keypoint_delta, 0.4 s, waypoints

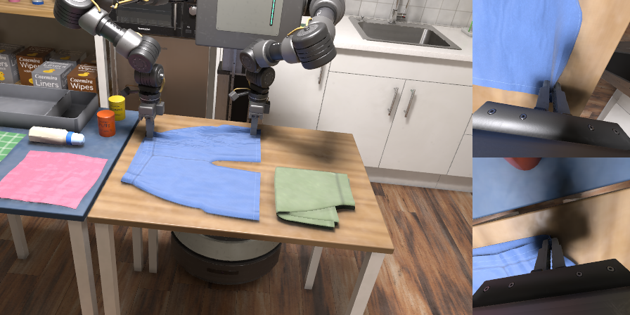R -226 706 1254, 0 100 0, 5 0 100, 5. L 123 706 1329, 0 100 0, 6 0 100, 9. Base. Camera 723, 5 53 85, 100 -9 0

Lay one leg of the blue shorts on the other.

R499439455501501546501493537 L494362413502493537503501547
